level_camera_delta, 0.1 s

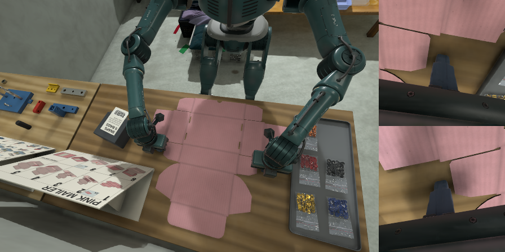R -233 690 229, 0 100 -1, 97 -1 -24, 0. L 164 690 134, 1 100 -2, 97 -1 -25, 0. Base. Camera 702, -14 90 42, 99 16 0

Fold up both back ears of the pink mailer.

R503501503501500500500 L481502507500500500501 B500500500
